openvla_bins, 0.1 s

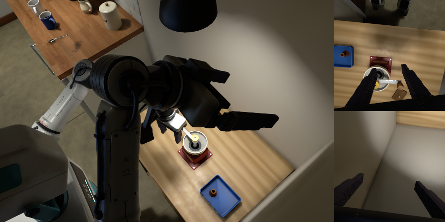R 147 -27 458, 80 5 60, -44 -63 64, 128. L 16 92 923, 11 50 86, -78 -50 39, 60. Base. Camera 1092, -10 -51 -85

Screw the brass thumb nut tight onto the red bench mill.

128 128 128 128 128 128 255 116 130 126 126 124 121 120 128 128 128
